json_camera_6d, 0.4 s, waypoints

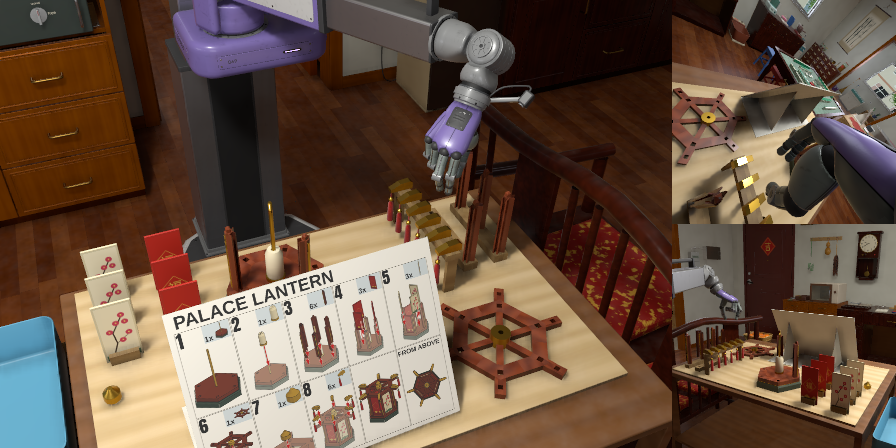R 208 -81 1288, -5 74 67, -55 54 -64, 38, tips 15 21 122, 23 74 123, 6 74 123, -8 31 78, -18 32 70. Base. Camera 1803, -1 -77 -64
{"arm": {"position": [0.208, -0.081, 1.288], "rotation": [0.835, 0.401, -0.377, -0.549, 0.542, -0.636], "gripper": 0.038, "thumb": [0.015, 0.021, 0.122], "index": [0.023, 0.074, 0.123], "middle": [0.006, 0.074, 0.123], "ring": [-0.008, 0.031, 0.078], "little": [-0.018, 0.032, 0.070]}, "base": [0.000, 0.000, 0.000]}

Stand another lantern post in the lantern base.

{"arm": {"position": [0.267, -0.061, 1.333], "rotation": [0.922, 0.312, -0.231, -0.378, 0.591, -0.712], "gripper": 0.038, "thumb": [0.015, 0.020, 0.122], "index": [0.023, 0.074, 0.123], "middle": [0.006, 0.074, 0.123], "ring": [-0.009, 0.031, 0.077], "little": [-0.017, 0.032, 0.071]}, "base": [0.000, 0.000, 0.000]}
